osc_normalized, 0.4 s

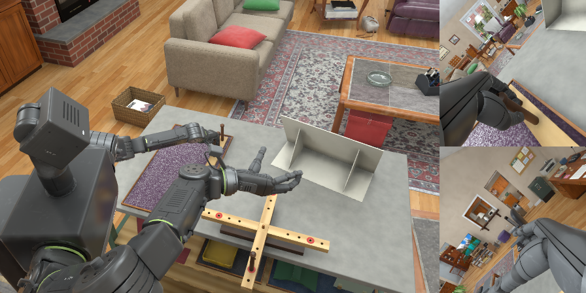R 560 22 602, 68 73 -1, 72 -68 -15, 81, tips 13 -10 103, 18 89 104, 3 90 105, -11 90 102, -24 88 86. L 406 638 82, 8 11 -99, -58 -80 -14, 9, tips 13 -28 105, 18 -51 106, 3 -48 105, -10 -44 103, -23 -44 92. Base. Camera 416 -528 1165, 1 73 -68, 100 -2 -1

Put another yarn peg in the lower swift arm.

[0.000, 0.000, 0.000, 0.000, 0.000, 0.000, -1.00, 0.000, 0.000, 0.000, 0.000, 0.000, 0.000, 0.000, 0.000, 0.000, 0.000, 0.000, 0.000, 0.000, 0.000, 0.000, 0.133, -0.155, 0.316, 0.106, -0.093, -0.099, 1.00, 0.000, 0.000, 0.000, 0.000, 0.000, 0.000, 0.000, 0.000, 0.000, 0.000, 0.000, 0.000, 0.000, 0.000, 0.000, 0.000, 0.000, 0.000]
